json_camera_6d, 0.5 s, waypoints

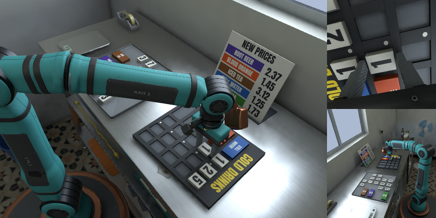R 138 123 864, 0 71 70, -67 -52 53, 50. Camera 730, 0 -71 -70
{"arm": {"position": [0.138, 0.123, 0.864], "rotation": [-0.743, 0.469, -0.477, -0.670, -0.522, 0.529], "gripper": 0.050}}

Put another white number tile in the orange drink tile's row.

{"arm": {"position": [0.120, 0.085, 0.851], "rotation": [-0.687, 0.508, -0.520, -0.727, -0.484, 0.487], "gripper": 0.050}}
